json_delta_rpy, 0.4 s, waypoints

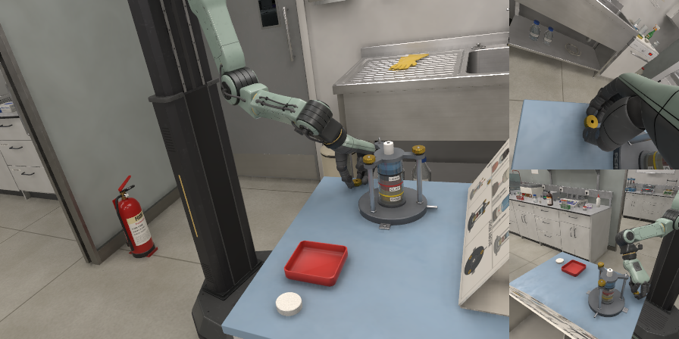R 544 -5 19, 0 0 -100, 36 93 0, 21, tips 20 37 148, 31 79 150, 7 76 149, -14 52 68. Base. Camera 1067 -914 562, -65 65 -40, 75 64 -19

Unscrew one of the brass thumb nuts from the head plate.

{"arm": {"position": {"x": -0.1, "y": -0.1, "z": 14.1}, "rotation": {"roll": -0.1, "pitch": 0.1, "yaw": -0.5}, "grip": 0.28, "thumb": {"thumb_x": 0.0, "thumb_y": -6.8, "thumb_z": 0.1}, "index": {"index_x": 0.0, "index_y": 6.1, "index_z": -0.5}, "middle": {"middle_x": 0.5, "middle_y": 7.8, "middle_z": 0.2}, "ring": {"ring_x": 0.0, "ring_y": -1.0, "ring_z": 3.0}}, "base": {"forward": 0.1, "left": 0.0, "turn_left": 0.0}}
